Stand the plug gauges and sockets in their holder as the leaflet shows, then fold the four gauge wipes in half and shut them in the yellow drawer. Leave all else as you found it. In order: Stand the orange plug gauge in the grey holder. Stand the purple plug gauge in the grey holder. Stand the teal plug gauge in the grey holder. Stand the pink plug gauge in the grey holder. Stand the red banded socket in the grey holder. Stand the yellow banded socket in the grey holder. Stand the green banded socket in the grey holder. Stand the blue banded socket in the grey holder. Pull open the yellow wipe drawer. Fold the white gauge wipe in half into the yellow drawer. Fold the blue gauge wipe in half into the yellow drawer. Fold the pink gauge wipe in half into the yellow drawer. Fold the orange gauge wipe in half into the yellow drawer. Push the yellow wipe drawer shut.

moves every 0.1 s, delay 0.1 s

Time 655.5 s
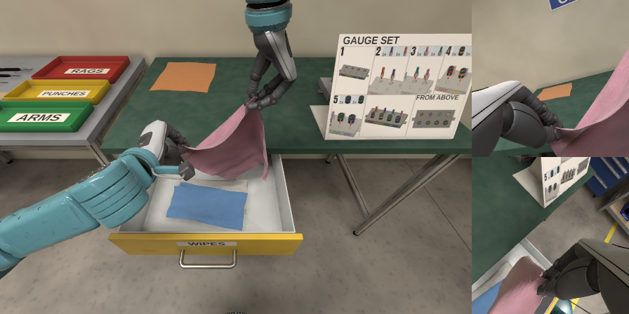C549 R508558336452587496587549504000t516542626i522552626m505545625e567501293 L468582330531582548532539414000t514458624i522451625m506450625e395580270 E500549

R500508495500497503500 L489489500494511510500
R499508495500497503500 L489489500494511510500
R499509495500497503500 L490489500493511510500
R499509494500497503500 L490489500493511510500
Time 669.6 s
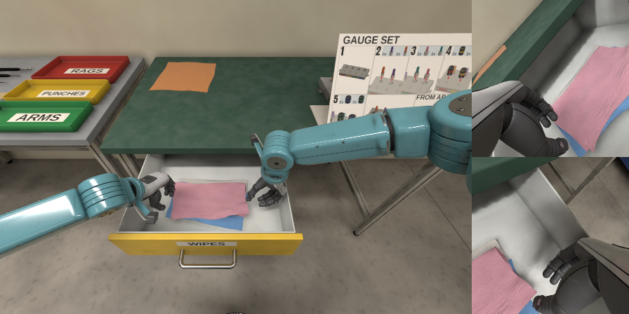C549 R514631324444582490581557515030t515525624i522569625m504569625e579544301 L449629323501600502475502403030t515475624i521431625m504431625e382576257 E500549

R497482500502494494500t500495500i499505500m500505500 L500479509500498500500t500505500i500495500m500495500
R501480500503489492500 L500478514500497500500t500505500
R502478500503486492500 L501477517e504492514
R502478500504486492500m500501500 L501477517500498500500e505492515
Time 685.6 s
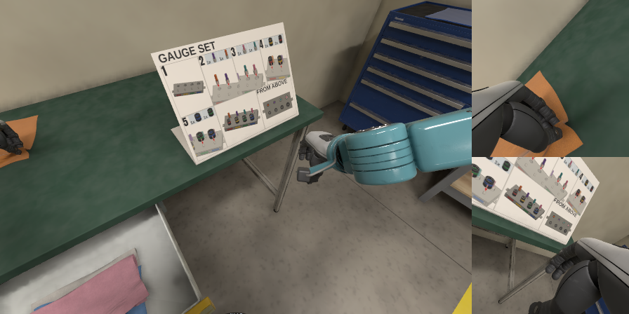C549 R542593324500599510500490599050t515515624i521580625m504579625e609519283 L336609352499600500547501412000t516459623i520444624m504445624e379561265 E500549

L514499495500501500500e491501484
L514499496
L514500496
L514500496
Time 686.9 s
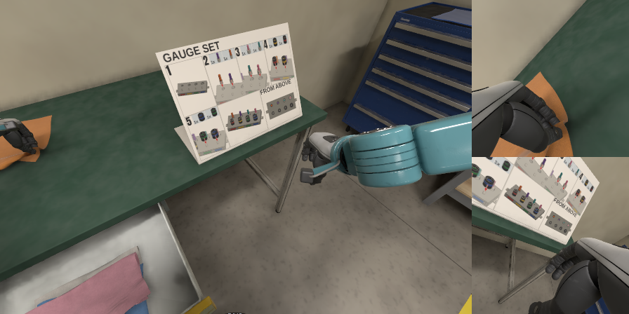C549 R549593321501599510507490599050t515515624i521580625m504579625e612519275 L354609360500600500540500408000t516459623i520444624m504445624e378561266 E504549

E607500
E600500
E573500
hold
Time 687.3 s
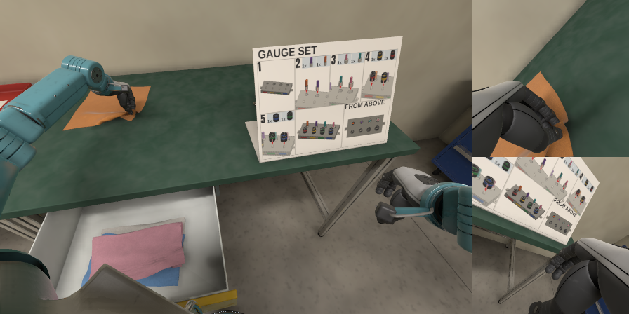C549 R583593292505599509548490587050t515515624i521580625m504579625e621519224 L422609409500600500497500400000t516459623i520444624m504445624e405561314 E529549

hold
hold
hold
hold
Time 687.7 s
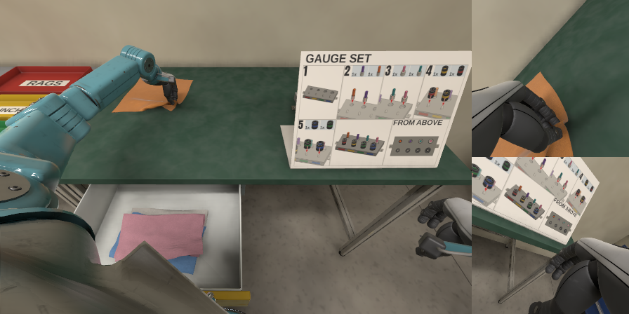C549 R589593284506599508556490582050t515515624i521580625m504579625e620519212 L440609416500600500488500401000t516459623i520444624m504445624e413561323 E534549

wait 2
L505500494
L511500488
L514501485500499500500
L514501485
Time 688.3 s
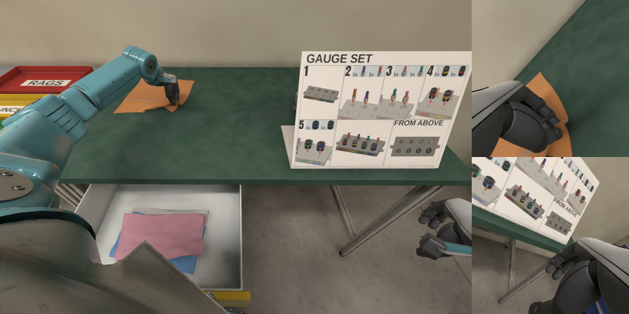C549 R589593284506599508556490582050t515515624i521580625m504579625e620519212 L443609413500600501488501401000t516459623i520444624m504445624e410562321 E534549

L513500485
L513500485500499500500
L514500485
L514500485
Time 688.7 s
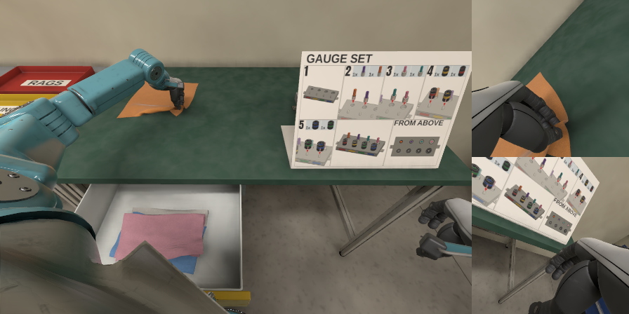C549 R589593284506599508556490582050t515515624i521580625m504579625e620519212 L448609407500600501490501401000t516459623i520444624m504445624e407562319 E534549

L514500486499499500500
L514500486
L514501485
L513501485500499500500
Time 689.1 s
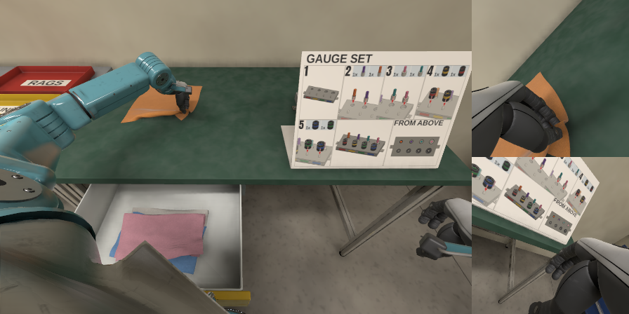C549 R589593284506599508556490582050t515515624i521580625m504579625e620519212 L454609401500600500491500400000t516459623i520444624m504445624e406562318 E534549

L513500485
L514500485500499500500
L514500485
L514501485499499500500
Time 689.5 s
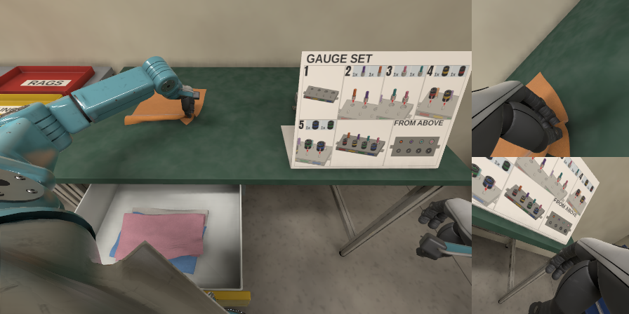C549 R589593284506599508556490582050t515515624i521580625m504579625e620519212 L460609394500600501492501400000t516458623i520444624m504445624e406563318 E534549

L514500486
L513500486500499500500
L508500491e500498501
hold
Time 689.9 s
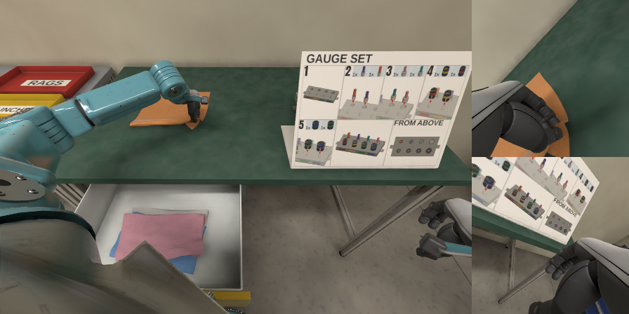C549 R589593284506599508556490582050t515515624i521580625m504579625e620519212 L465609388500600501494501400000t516458623i520444624m504445624e406563318 E534549

hold
hold
hold
hold
L507500495
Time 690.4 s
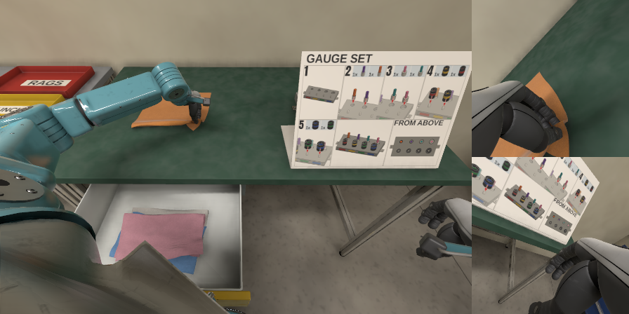C549 R589593284506599508556490582050t515515624i521580625m504579625e620519212 L465609388500600500494500400000t516458623i520444624m504445624e406563318 E534549

L513500491500499500500
L516500488
L515500488500499500500
L515500488500498500500
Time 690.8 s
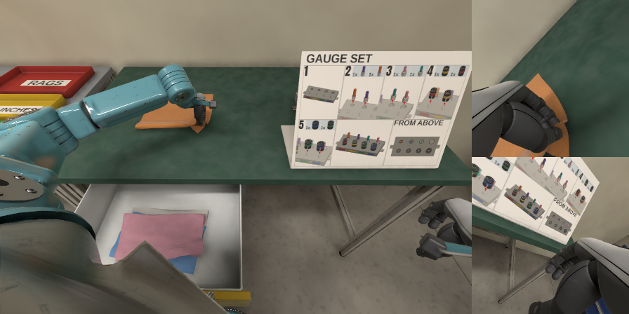C549 R589593284506599508556490582050t515515624i521580625m504579625e620519212 L471609384500600500495500400000t516458623i520444624m504445624e408565318 E534549

L515500489
L516500489500499500500
L516500489
L516500488500499500500
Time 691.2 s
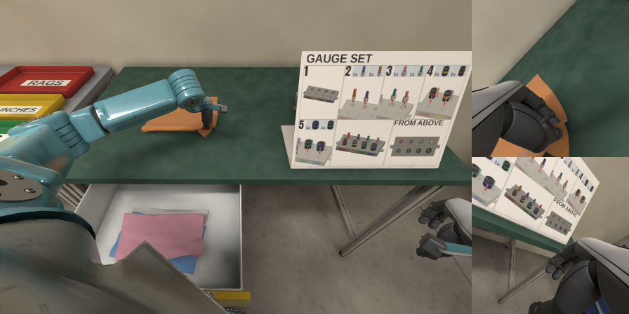C549 R589593284506599508556490582050t515515624i521580625m504579625e620519212 L478609379500600501497501400000t516458623i520444624m504445624e412568319 E534549

L515500488
L515500488499499500500
L515500489
L512501492500499500500
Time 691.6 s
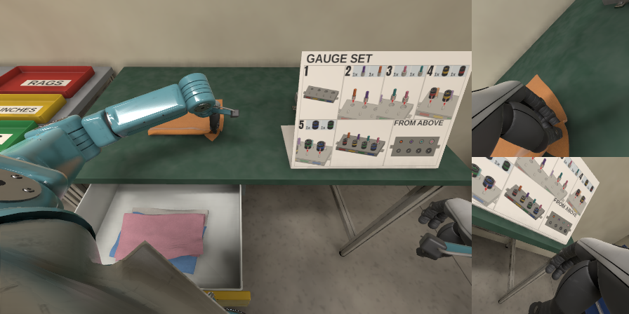C549 R589593284506599508556490582050t515515624i521580625m504579625e620519212 L484609374500600500498500400000t516458623i520444624m504445624e417571320 E534549

L508501494
L506501495
L505501496
L504501498
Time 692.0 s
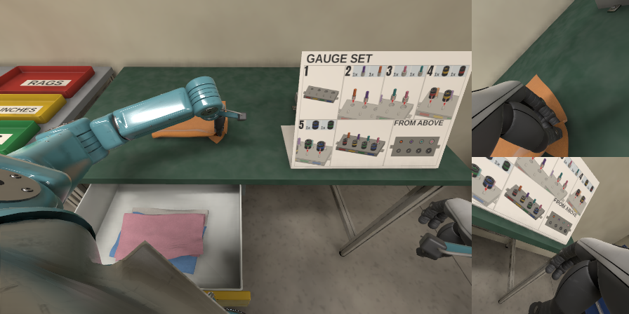C549 R589593284506599508556490582050t515515624i521580625m504579625e620519212 L487610372500600501499501400000t516458623i520444624m504445624e419573321 E534549

L502501499
hold
hold
L500500499t502480491i500514494m500506498
L500500497t501490496i500507497m500502499
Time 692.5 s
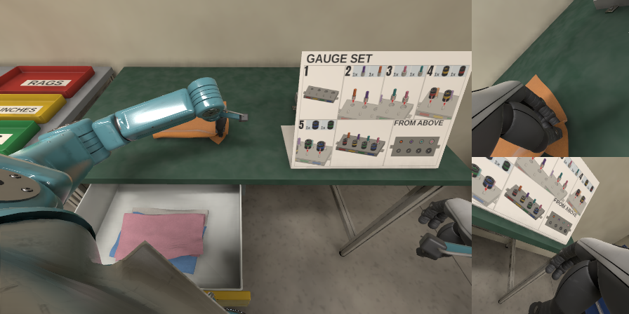C549 R589593284506599508556490582050t515515624i521580625m504579625e620519212 L487610372500600500499500400000t516459623i521445624m504445624e419573321 E534549

L500500496t500507501i500495500m500493501
L500500496t499507502i500496501m500495501
L500500497t499515502i500489501m500490501
L499499497t499507501i500495501m500497501
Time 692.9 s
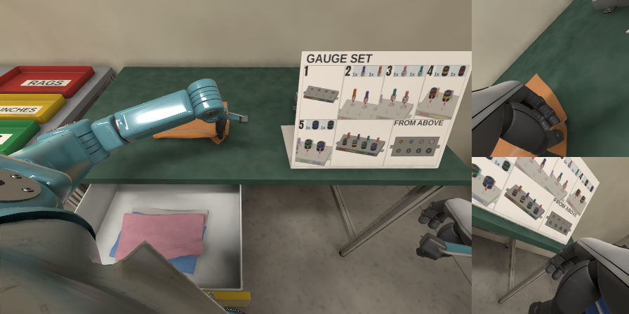C549 R589593284506599508556490582050t515515624i521580625m504579625e620519212 L487610370500600500499500400013t515466624i521439625m504439625e419573320 E534549

L499499497t500508500i500493500m500493500
L500498497t500501500i500499500m500499500
L500495498t500506500i500494500m500494500
L500491499t500507500i500494500m500494500
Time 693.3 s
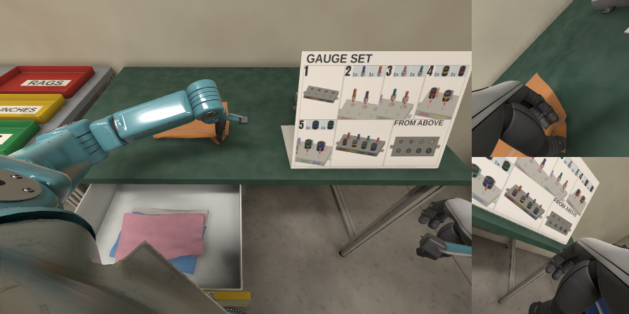C549 R589593284506599508556490582050t515515624i521580625m504579625e620519212 L487609369500600500499500400025t515473624i521433625m504433625e418573320 E534549

L500489500
L497490500t500501500i500499500m500499500
L483492503t500504500i500495500m500495500
L468494506500499500500t500508500i500492500m500492500
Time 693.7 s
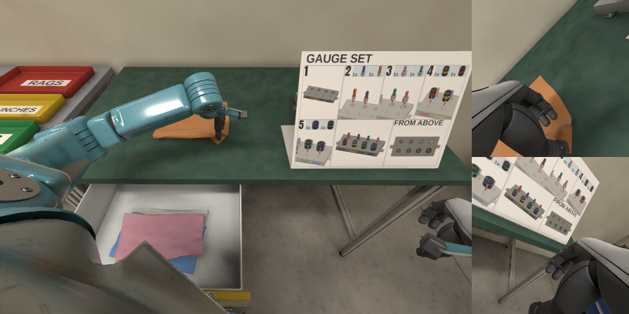C549 R588594284506599508556490582050t515515624i521580625m504579625e620519212 L484605369500600501499501400036t515478624i521428625m504428625e416571320 E534549

L459495506e463474489
L458495506500499499500e462468487
L457495507500499500500
L458496507500499500500
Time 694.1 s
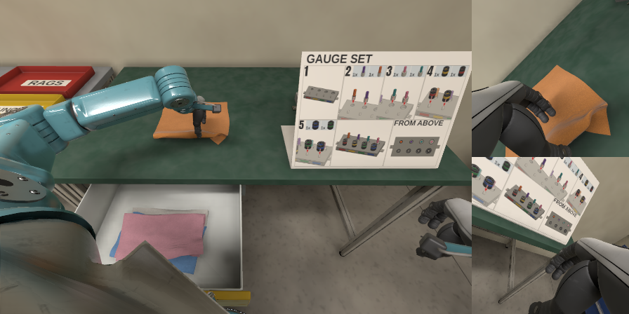C549 R589594284506599508556490582050t515515624i521580625m504579625e620519212 L467603372500600501500501400050t515486624i521421625m504421625e401559315 E534549

L458495507500499500500
L458495507500499500500
L458495507500499500500
L461495507500499500500
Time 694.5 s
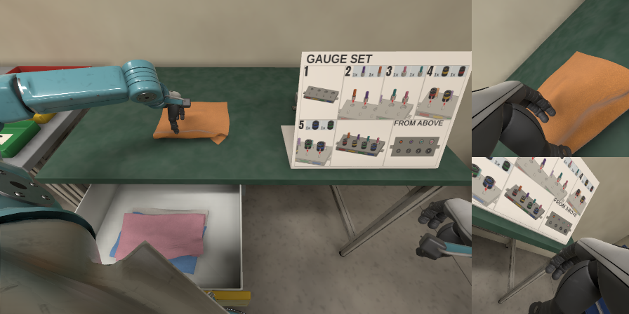C549 R589594284506599508556490582050t515515624i521580625m504579625e620519212 L450601375500600501502501400050t515486624i521421625m504420625e391538309 E534549

L475496504
hold
L499500500
hold
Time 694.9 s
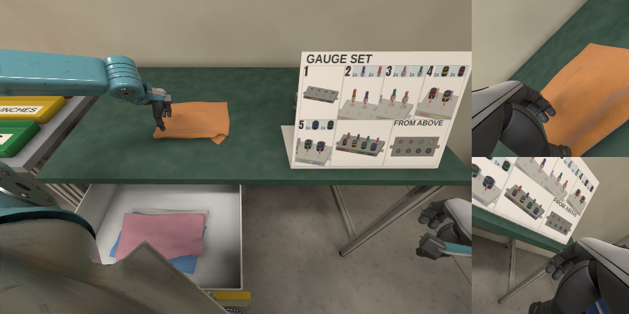C549 R589594284506599508556490582050t515515624i521580625m504579625e620519212 L443600376500600501502501400050t515486624i521421625m504420625e389529307 E534549

hold
L501500501
L504500501 B499501502
L508500502500501500500 B499501505
L511501502500502500500 B499502508
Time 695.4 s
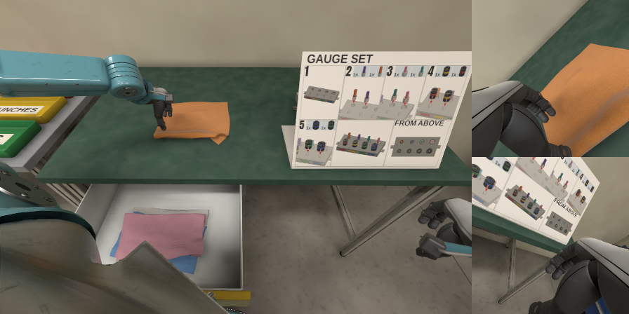C549 R589594284506599508556490582050t515515624i521580625m504579625e620519212 L445600376500600501502501400050t515486624i521421625m504420625e390532307 E534549

L515501503500502500500 B498502510
L519501504500502500500 B497503512
L522500504500503500500 B497504515
L524500504500503500500 B497504517
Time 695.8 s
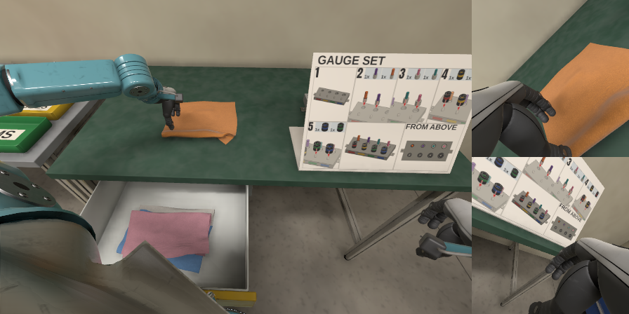C549 R589594284506599508556490582050t515515624i521580625m504579625e620519212 L453600378500600501498501400050t515486624i521421625m504420625e392544311 E534549

L527500505500504500500 B497504518
L530500504501504500500 B496505519
L533500504501504500500 B496505521
L534501504500504500500 B496505522
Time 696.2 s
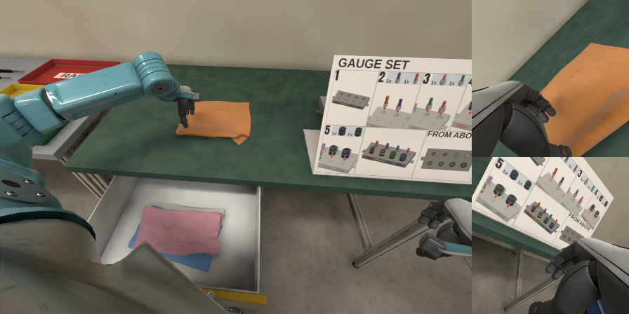C549 R589594284506599508556490582050t515515624i521580625m504579625e620519212 L465600380500600501493501400051t515486624i521421625m504420625e401559315 E534549

L535500503500505500500 B495505523
L536500502500505500500 B495506523
L535500502500505500500 B495506523
L536501502500505500500 B496506523
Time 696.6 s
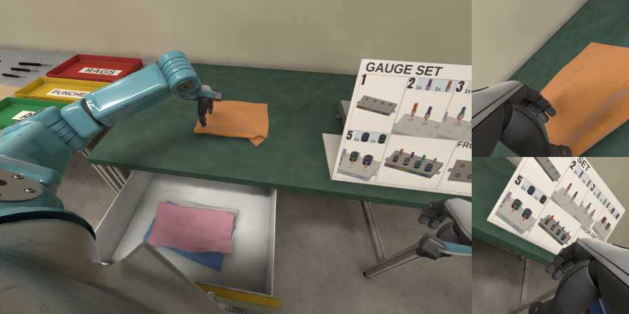C549 R589594284506599508556490582050t515515624i521580625m504579625e620519212 L480600381500600501486501401051t515486624i521421625m504420625e413567321 E534549

L535500501500505500500 B496505523
L534499500500504500500 B496505522
L532500499500504500500 B496505521
L530500500501504500500 B496505519
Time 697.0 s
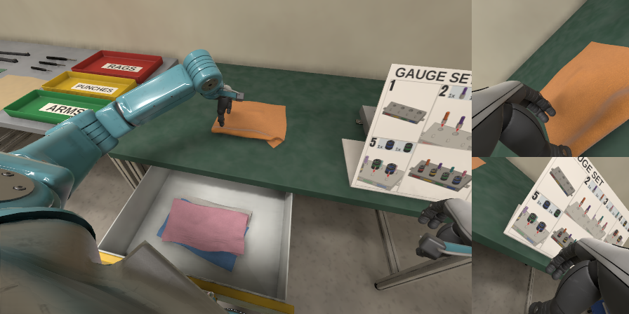C549 R589594284506599508556490582050t515515624i521580625m504579625e620519212 L494600381500600500479500402051t515486624i521421625m504420625e426571325 E534549

L528500500501504500500 B496504518
L525500499500504500500e518500506 B497504516
L522500498500503500500 B497503515
L519500499500502499500 B497503512
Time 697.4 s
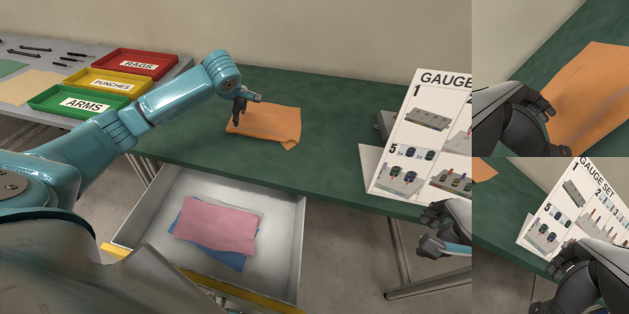C549 R589593284506599508556490582050t515515624i521580625m504579625e620519212 L504600381500600501474501403051t515486624i521421625m504420625e434572327 E534549

L515500498500502499500 B498503510
L511500498 B499502507
L507500500500501500500 B499501505
L505500500
